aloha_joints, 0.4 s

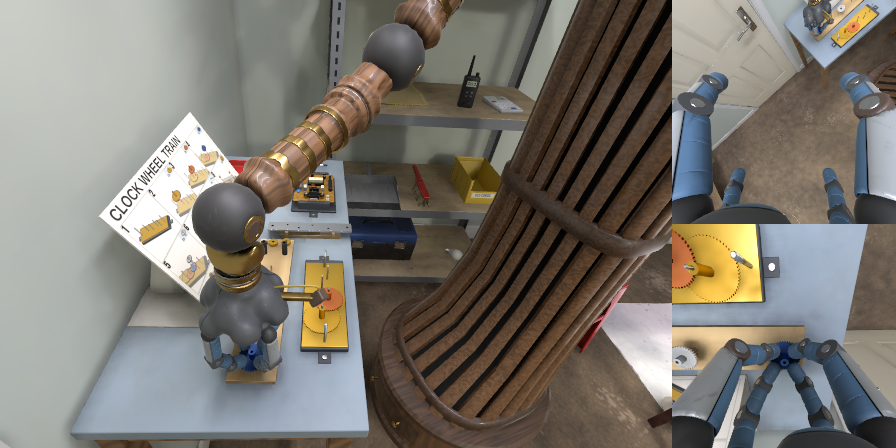R joints -16 42 -35 42 23 -80 14, 712 109 48, 0 0 -100, 91 42 0, 23, tips 0 -21 179, 21 0 179, 0 22 179, -22 0 179. L joints 101 50 -46 132 84 -115 87, 426 566 582, 49 -16 -86, -27 -96 2, 195, tips 0 110 179, 110 0 179, 0 -110 179, -110 0 179. Torso joints 575. Camera 720 447 575, -31 -73 -61, -94 35 6
[1.759, 0.880, -0.798, 2.311, 1.460, -2.005, 1.512, 1.00, 0.000, 0.110, 0.179, 0.110, 0.000, 0.179, 0.000, -0.110, 0.179, -0.110, 0.000, 0.179, -0.276, 0.739, -0.606, 0.731, 0.398, -1.389, 0.236, 0.12, 0.000, -0.021, 0.179, 0.021, 0.000, 0.179, 0.000, 0.022, 0.179, -0.022, 0.000, 0.179, 0.575]

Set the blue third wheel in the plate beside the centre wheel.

[1.758, 0.880, -0.798, 2.310, 1.459, -2.005, 1.512, 1.00, 0.000, 0.110, 0.179, 0.110, 0.000, 0.179, 0.000, -0.110, 0.179, -0.110, 0.000, 0.179, -0.278, 0.740, -0.607, 0.726, 0.399, -1.386, 0.232, 0.06, 0.000, -0.015, 0.179, 0.015, 0.000, 0.179, 0.000, 0.017, 0.179, -0.015, 0.000, 0.179, 0.575]
